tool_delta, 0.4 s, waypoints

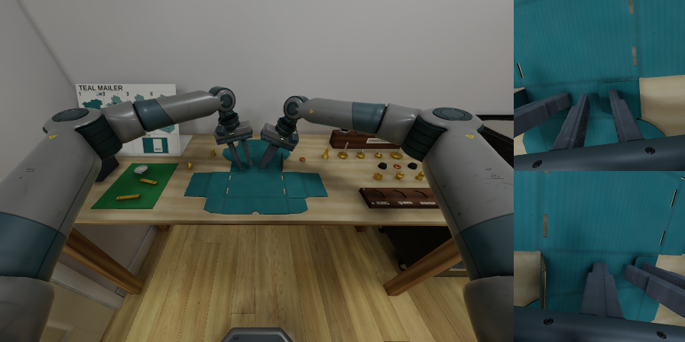R 23 435 550, -41 91 1, -91 -41 0, 0. L -49 426 549, 24 97 0, -97 24 0, 32. Base. Head 0 40. Camera 451, 0 65 76, 100 0 0

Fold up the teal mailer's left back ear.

R503504492501501500500 L502478500519500500484 B500500500 E500500
